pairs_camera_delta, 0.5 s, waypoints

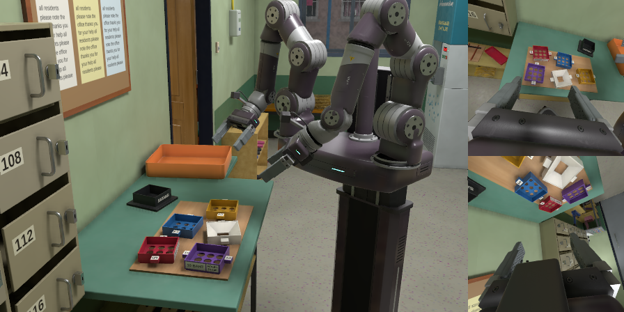R -24 -46 1515, -58 75 -31, 69 25 -68, 94. L 97 33 1227, -70 56 44, 26 -37 89, 94. Base. Camera 1515, 0 -95 -30

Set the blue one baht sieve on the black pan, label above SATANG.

R: position x=-1 y=+0 z=+0 | L: position x=-1 y=+0 z=+0 | base forward=-28 left=-49 turn_left=+16.2
